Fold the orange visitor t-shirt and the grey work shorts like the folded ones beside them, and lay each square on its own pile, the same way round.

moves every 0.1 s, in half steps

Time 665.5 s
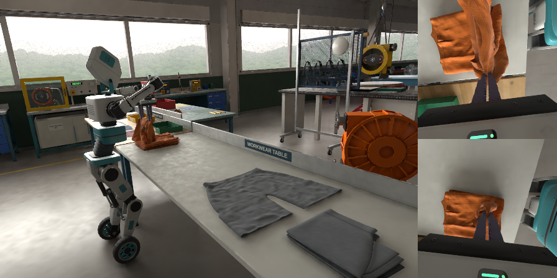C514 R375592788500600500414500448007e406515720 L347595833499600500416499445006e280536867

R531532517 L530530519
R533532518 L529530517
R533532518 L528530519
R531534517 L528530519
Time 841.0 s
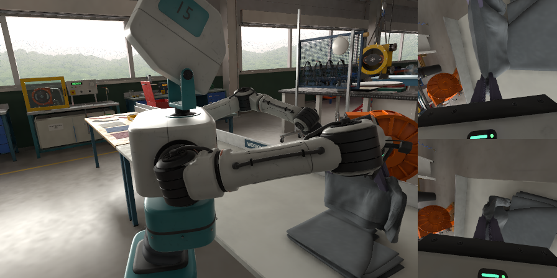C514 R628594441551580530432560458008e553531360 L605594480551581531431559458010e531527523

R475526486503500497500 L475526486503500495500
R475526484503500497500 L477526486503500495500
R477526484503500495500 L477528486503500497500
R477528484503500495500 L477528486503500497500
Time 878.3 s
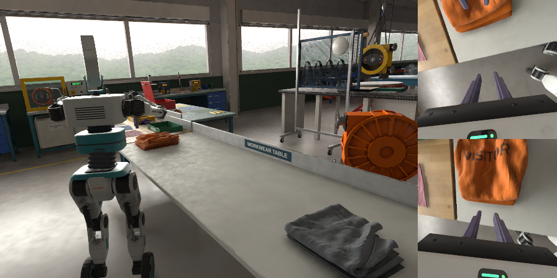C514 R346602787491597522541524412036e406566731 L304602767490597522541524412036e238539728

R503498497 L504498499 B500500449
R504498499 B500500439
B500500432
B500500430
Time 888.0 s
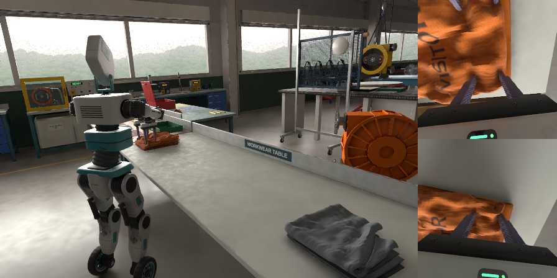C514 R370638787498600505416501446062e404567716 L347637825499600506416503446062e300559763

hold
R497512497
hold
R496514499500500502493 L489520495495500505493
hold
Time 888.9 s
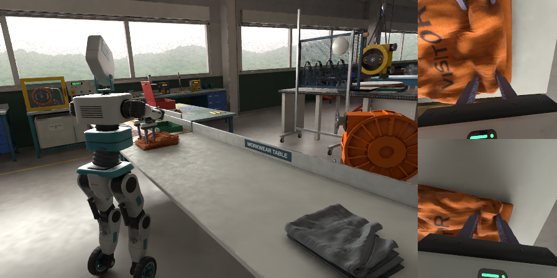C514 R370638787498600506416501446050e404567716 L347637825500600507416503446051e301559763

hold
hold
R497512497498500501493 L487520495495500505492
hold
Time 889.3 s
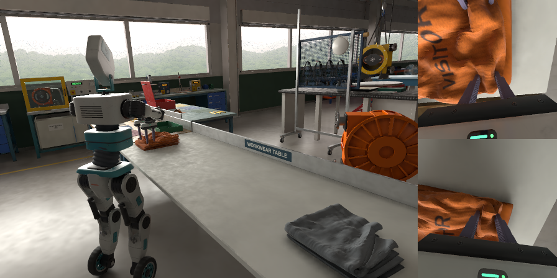C514 R370638786498600505416501446044e404567716 L347637825500600506416503446045e301559763

hold
hold
R498514500498500501492 L487522493497498505492
L487520493
L487520495
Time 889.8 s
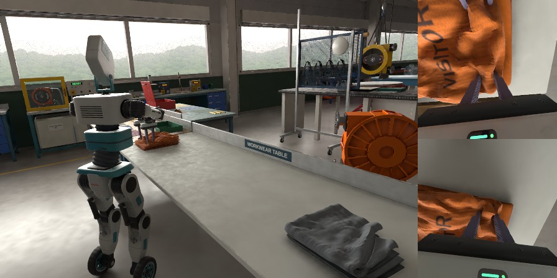C514 R370638786498600505416501446039e404567716 L347637825500600507416504446039e300559763

hold
R497512497497500503492 L487520495496500507492
hold
R498514500
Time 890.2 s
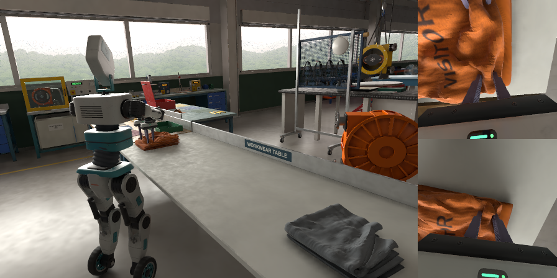C514 R370638786497600505416500446033e404567716 L347637825499600507416503446033e300559763

hold
R498514500498500500492 L489520495495500505490
L489520495495500505490
hold
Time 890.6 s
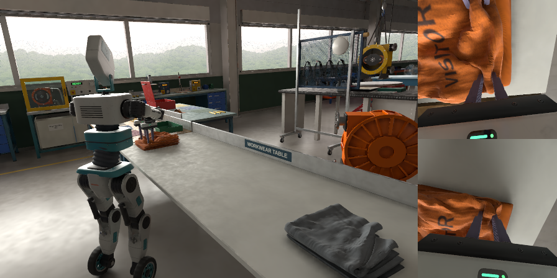C514 R370638786498600505416501446027e404567716 L347637825499600506416503446026e301559763

R499512498
R499512498500500502490 L489518495497500505493
R498514500500500502490
R498514500498500501500 L489520495
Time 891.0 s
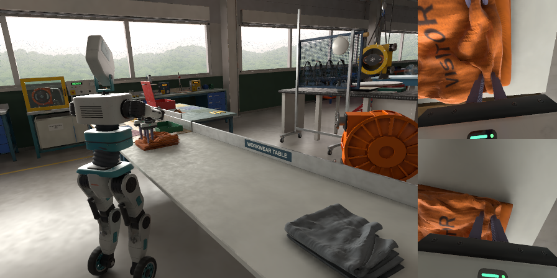C514 R370638786498600506416501446020e405567716 L347637825499600506416502446022e301559763

R498514500498500501490
R498514500498500501490 L489520495497498503490
R500514500498500501493 L489520495497498503490
R500514500498500500493 L489520495495500505491
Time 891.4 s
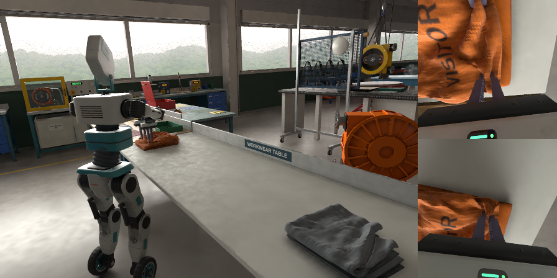C514 R369637786497600505416500445011e404567716 L346637825499600507416503446017e300559763

R502514500498500500495 L489520495495500505491
R500512500498500500495 L489520495497500503491
R500514500500500500495 L489520495497500503493
R502514500500500500495 L489520495497500505493
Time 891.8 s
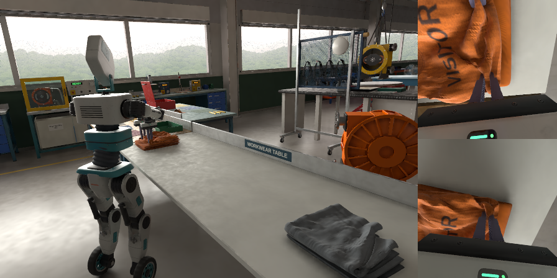C514 R369637786497600505416500445009e404567716 L346637825499600506416503446014e300559763

R502514500498500500495 L489520495497498505493
R501514502498502500495
hold
hold
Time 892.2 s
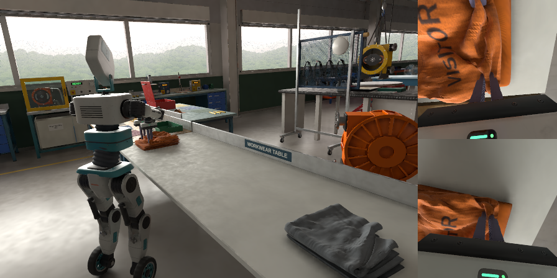C514 R369637786497600505416500446008e404567716 L346637825499600507416503445013e301559763

hold
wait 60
R502510500 L491518496
R502506500 L491514496
R504502501 L491508496
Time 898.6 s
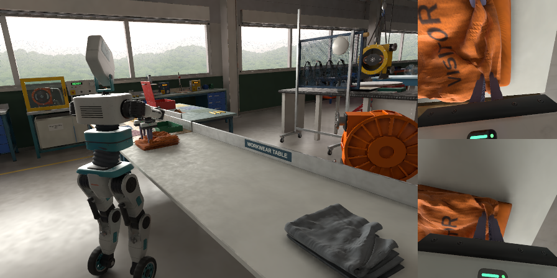C514 R369637786497600505416500446008e405567716 L346637825498600506416502445013e301559763

R504494501 L489500495495500503500
R504484501 L491490496495502503500
R504476501 L494480499
R502468500 L496470499497500503500
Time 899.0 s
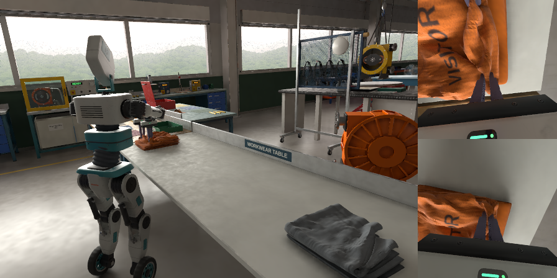C514 R370633786497600505416500446007e406565716 L345634824497600504416499446012e300558763

R502462500 L498462500
R502456500 L500456498
R500452500 L500452500500502500500
R498446500500502498500 L500448500500502498500
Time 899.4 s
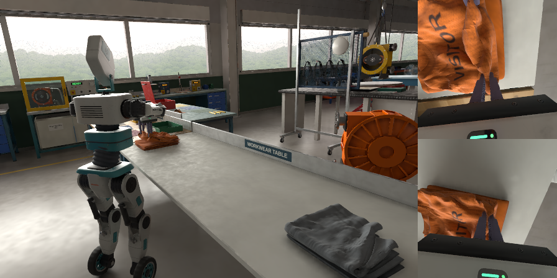C514 R370623786497600505416500446007e407560717 L345624824496600503415499447012e300553764

R500444498501502494500 L500444500501500496500
R500444498501500494500 L500444500501500494500
R500444500503500495500 L500444500503500495500
R500444500503500495500 L502444500503500495500
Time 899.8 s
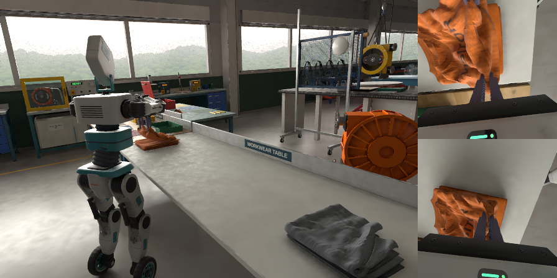C514 R370610786502600507415505447007e407554718 L345611824500600506416503447012e294548766

R500444498503500495500 L502444500503500495500
R500444498503500495500 L502444499503500495500e477470501
R500444498504500493500 L502444499503500495500
R500444498504500493500 L500444498504500493500
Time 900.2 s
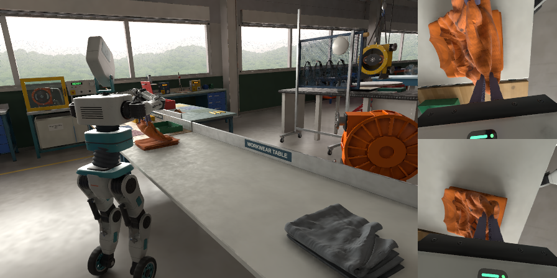C514 R371598786506599510416511447007e407548718 L346599824504600508416508447012e290542766

R500444498504498493500 L500442498504498491500
R501444496504496491500 L499444496504498491500
R499444494504496491500 L499444494504498491500
R502444492504498491500e499452496 L497444493504498491500
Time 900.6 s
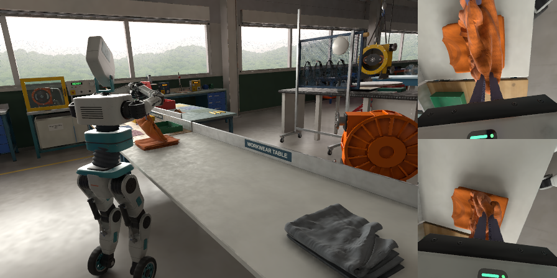C514 R371586785512598514418518445007e406540718 L345586823511599512417516446012e283538767

R502444492504498491500e499444494 L498442491504498491500
R502444492504498491500e498444489 L498444489504498493500
R502446492504498491500e494446488 L498446489504498491500
R502446492504496491500e495448486 L496446489504496491500
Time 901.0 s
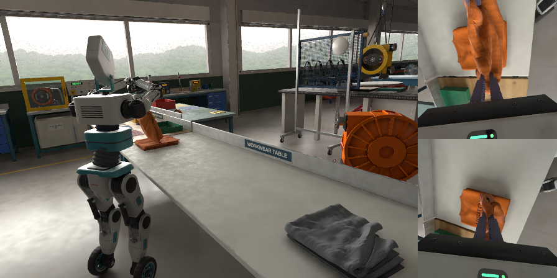C514 R371573783519597517420526445007e405528716 L345574821517597516420523445012e278533766

R500448490504496491500e495452486 L495446486504494491500
R503448488504494491500e498452483 L498448483506494491500
R505448487506492491500e503450480 L498450481507492489500
R506450483507490489500e507452477 L497450477507490489500
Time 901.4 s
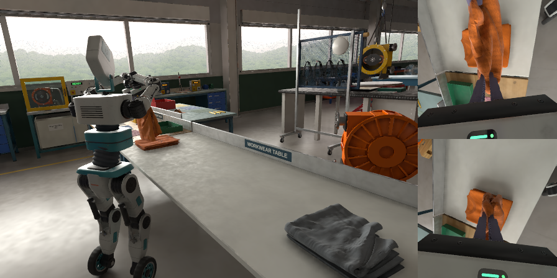C514 R372562781524594523425533442007e405517713 L344563817523595521425531442012e272529765

R506452483505490489500e507460477 L496450474504490491500
R507454481504492491500e505460479 L496452474504492491500
R508458481504492491500e506458475 L496458474504492491500
R506462483504492493500e505466479 L498462475506492491500
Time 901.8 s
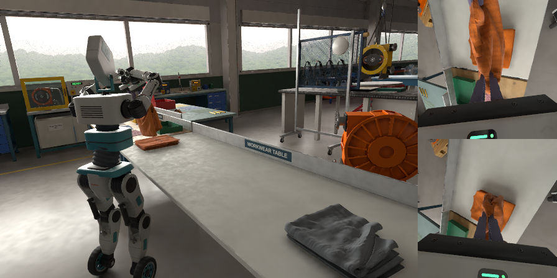C514 R373552777529591528432541439007e407508708 L343553811528592527431539438012e266526764

R504466482504494493500 L498466475504494493500
R506472485504494493500 L497472479503494495500
R505476489503496495500e504476482 L498476483503496495500
R504480491503496497500e502476482 L499480485503496497500
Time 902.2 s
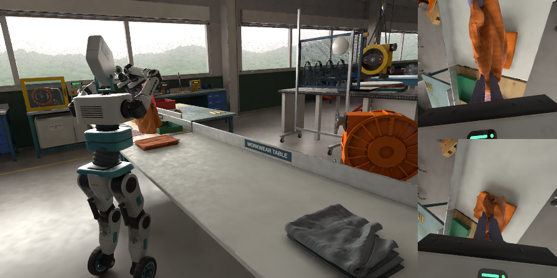C514 R374546774532589532436545438007e408503704 L343547807531590531436543437012e262525763

R502484490501496496500e500480484 L499484487501496496500
R503490495 L500490492
R500494498500500498500 L499494496
hold
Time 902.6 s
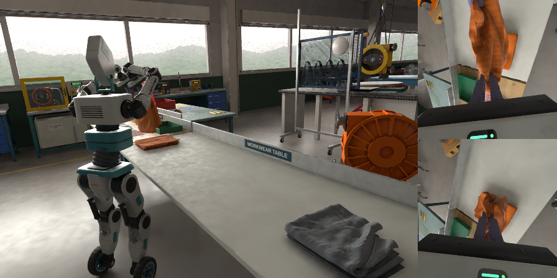C514 R375544773533589533438546437007e408500702 L343545805531590531437544436012e261524762

hold
L500498500
L500498500502500499500
hold
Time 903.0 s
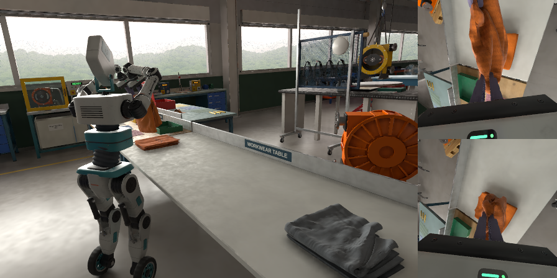C514 R375544773533589533438547437007e408500702 L343545805532589532437545437012e261524762

hold
L500500500
hold
hold
hold
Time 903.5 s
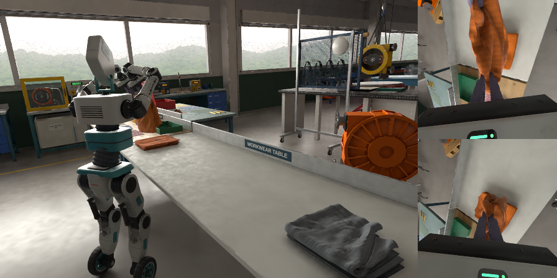C514 R375544773533589533438547437007e408500702 L343545805532589532437545437012e261524762

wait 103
B499500500
B492500500
R500498498 B484500500
B481500500
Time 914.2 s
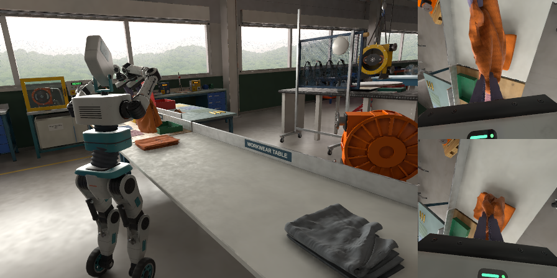C514 R373544769533589533438546437007e406500699 L341545801532589532437545437012e260524759

B488500501
B496500505
B500500513
B499500523
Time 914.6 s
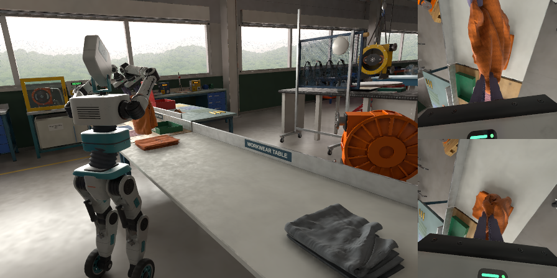C514 R369545768532589533439546435007e404500697 L336545800531590532439545435012e256524755

R497498497 L497498497 B497500533
R495498497 B496500543
L496500499500498500500 B495500551
R498500501500498500500 L498500501 B494500558
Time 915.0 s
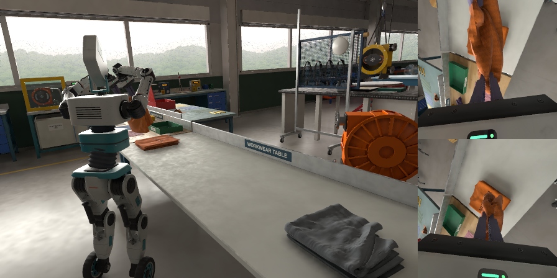C514 R351544771527589538449546428007e397500705 L314545797526590537449545427012e243524744

L498498500 B493499565
B492499571
B492499575
B492500577
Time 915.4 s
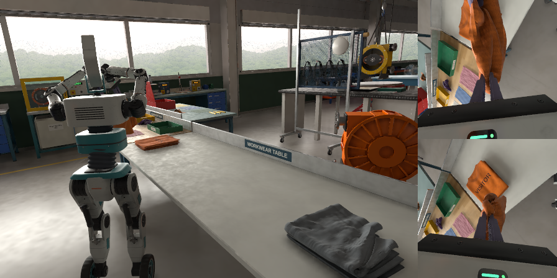C514 R327544770519589542464546419007e383500716 L285545789518589541463545418012e224524721

L498500500 B492500579
B492499579
B492499578
B492499576
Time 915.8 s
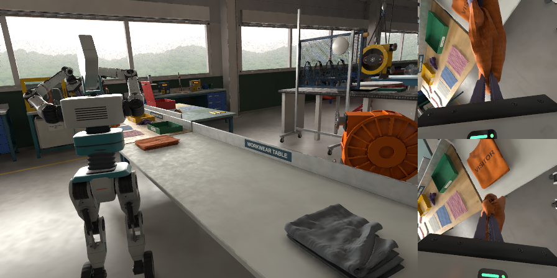C514 R293544762507589546487546412007e364500724 L248545769507589544487545412012e209524691

B493500573
B493500568
B494500561
L502498500 B494499554
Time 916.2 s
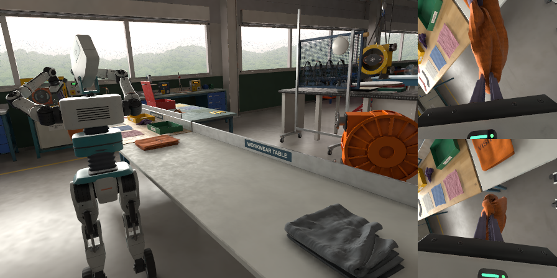C514 R270544750498588547505547412007e346500727 L224545748498589545505545411012e201524662

B495500546
R501500502 L503500503 B496500538
B497500528
R501500502 B498500518
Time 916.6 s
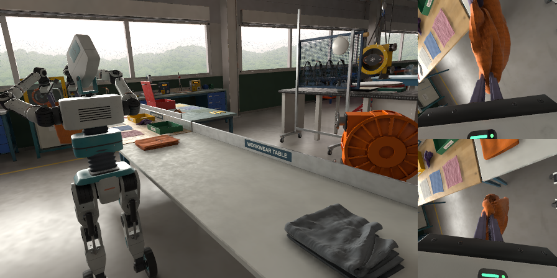C514 R259544743493588546514547413007e336500727 L214545736493589544514545412012e200524646

B499500508
R502500500 L501500502 B494500502
R502500500 B480500500
B464500500
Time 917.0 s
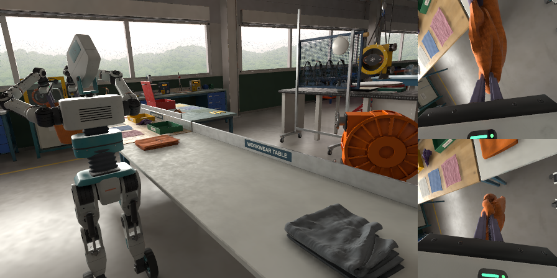C514 R261545739493589545515546412007e337500725 L216546732493590543515544411012e202524641

B453500500
B447500500
B448500500
B456500500
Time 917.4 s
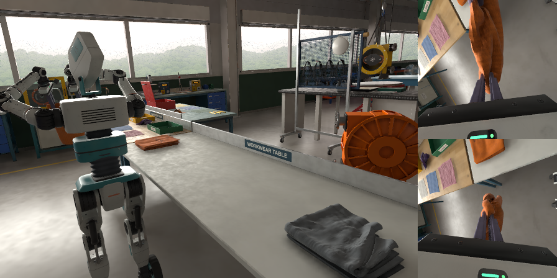C514 R273544718492588546515547413007e349500706 L228545711492589544515545412012e213524623

B469500500
B485500500
B497500497
B502500489
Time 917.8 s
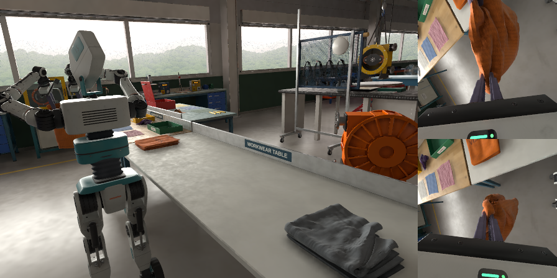C514 R277544713493588546514547413007e354500698 L232545707493589544514545412012e218524615

B502500479
L504496499500500500500 B501500470
B500500461
R502500500 L501500502 B500500452
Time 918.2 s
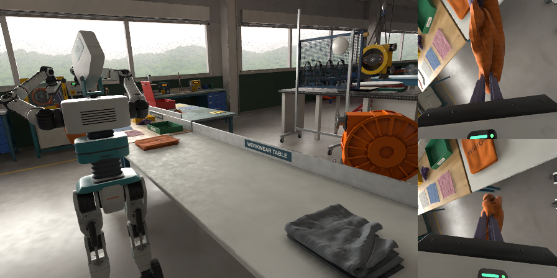C514 R288544720497589546506547412007e361500698 L242545718498590545505545411012e219524627

B501500444
B501500438
R502500500500502500500 L502498500 B501500432
R502500500 B501500427
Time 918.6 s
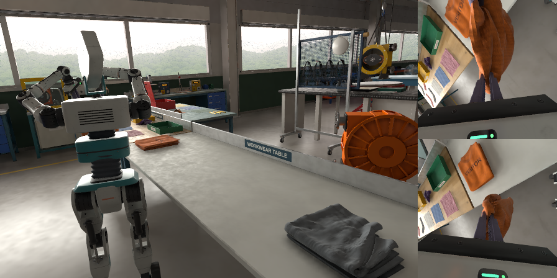C514 R311544730507589546487546412007e378500694 L266545737506590544488544411012e225524651

B501500424
L502500500 B501500422
L500500500502502500500 B501499420
B501499420
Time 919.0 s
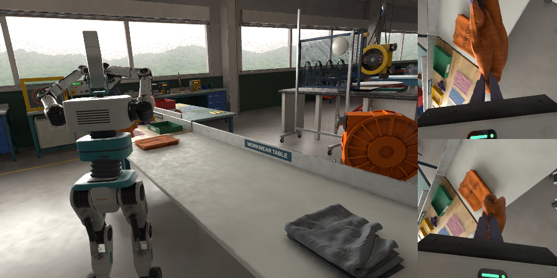C514 R342544734518589543467546418007e397500684 L300545752517589542466545417012e239524678

B501500421
B501500424
B501500428
B501500433
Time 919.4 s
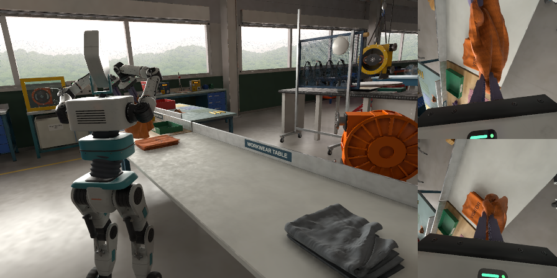C514 R371544732527589538449546428007e414500669 L334545759526589537448545427012e258524701

B501500438
B500500445
B500500452
R498498500 B501500461
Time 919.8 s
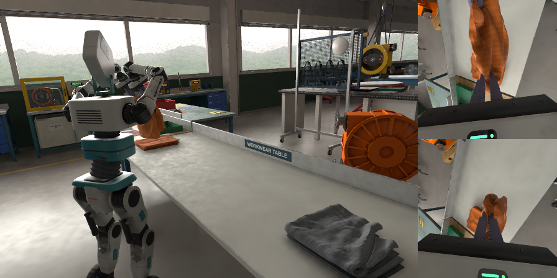C514 R391544726533589533438546437007e423500657 L359545759531589532437545436012e275524715

L498498500 B501500470
L498500501 B500500480
L496500499 B500500489
R496498499 L496498499
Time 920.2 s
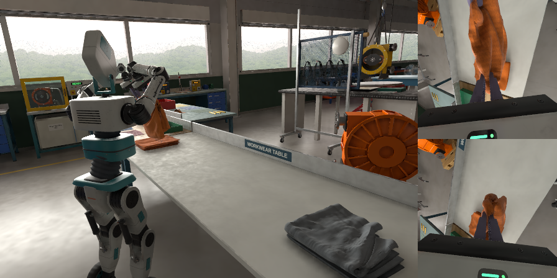C514 R397544724534589531435546440007e426500652 L366545758533589531434545440012e282524719

hold
hold
L500500498500500500500
L500500498
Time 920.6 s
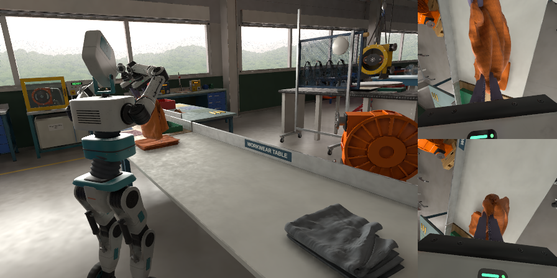C514 R396544724534589531435546440007e426500652 L366545758533589530434545440012e282524719

hold
hold
hold
hold
